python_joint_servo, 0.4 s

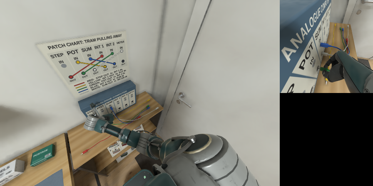R joints 25 0 -39 81 -19 -98 142, 562 -11 69, 52 18 -83, -7 -97 -25, 0, tips 14 37 124, 16 57 125, 7 45 63, -10 43 56, -22 42 51. Torso joints 860. Base. Camera 104 -27 735, 59 -38 -71, -54 -84 0
arm.servo_j([0.429, 0.001, -0.687, 1.420, -0.335, -1.711, 2.472])
arm.gripper.move(0.000)
arm.move_thumb(0.014, 0.037, 0.124)
arm.move_index(0.016, 0.057, 0.125)
arm.move_middle(0.007, 0.045, 0.063)
arm.move_ring(-0.010, 0.043, 0.056)
arm.move_little(-0.022, 0.042, 0.051)
torso.move(0.860)
base.move(0.000, 0.000, 0.000)

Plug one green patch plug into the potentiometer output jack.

arm.servo_j([0.491, -0.019, -0.735, 1.322, -0.321, -1.733, 2.619])
arm.gripper.move(0.001)
arm.move_thumb(0.020, 0.071, 0.106)
arm.move_index(0.023, 0.022, 0.104)
arm.move_middle(0.007, 0.044, 0.063)
arm.move_little(-0.021, 0.041, 0.051)
